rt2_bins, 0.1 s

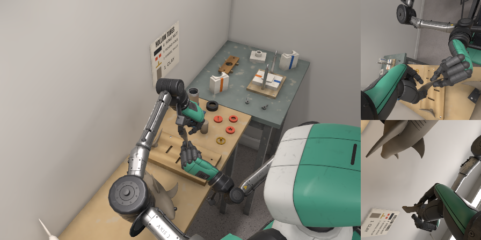R 492 3 236, 91 -34 25, 23 90 37, 0, tips 15 39 124, 16 54 125, 6 45 63, -10 43 56, -22 42 51. L 524 -17 258, 25 16 -96, 34 91 24, 8, tips 15 -31 125, 15 -64 125, 6 -44 74, -10 -41 66, -22 -39 59. Base. Camera -103 437 1056, 59 -41 -69, -57 -82 -1

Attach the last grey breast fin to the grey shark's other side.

0 128 128 128 128 128 128 255 128 128 128 128 128 128 128 128 128 128 128 128 128 128 128 129 128 127 128 128 128 252 128 127 128 129 129 128 128 128 128 128 128 128 128 128 128 128 128 128
